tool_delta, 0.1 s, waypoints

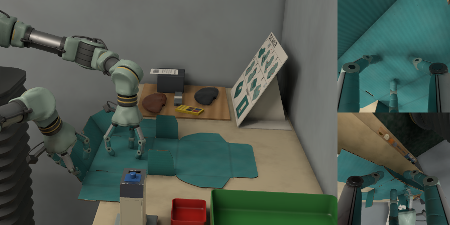R -234 653 1387, 31 86 41, -25 -34 91, 50, tips 0 -33 147, 29 16 146, -29 16 147. L -106 690 1572, 0 100 -1, 20 1 98, 75, tips 0 46 147, 40 -22 146, -39 -22 147. Base. Camera 707, 1 34 94, 100 -3 0

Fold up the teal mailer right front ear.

R460489507500500500501t500500500i501501500m500500500 L501501525500500501505t500499501i500494503m498497501 B500500500
